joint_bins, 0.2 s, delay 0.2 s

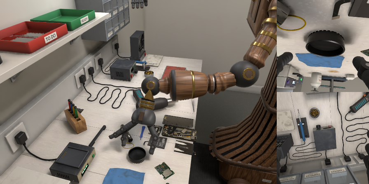R joints 89 -20 20 8 -111 -65, 703 30 1181, -7 12 -99, 3 99 12, 126, tips 0 -75 145, 23 74 147, 0 74 147, -23 74 147. L joints 20 30 63 -10 -75 -9, 551 652 794, 7 63 -78, -100 6 -4, 93, tips 0 56 145, 23 -103 129, 0 -54 147, -23 -103 129. Torso joints 787. Camera 370 1184 1402, 26 -80 -54, -96 -29 -3

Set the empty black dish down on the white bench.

128 128 128 128 128 128 255 128 128 128 128 128 128 128 128 128 128 128 128 124 126 148 127 112 128 187 128 128 128 128 128 128 128 128 128 128 128 128 128
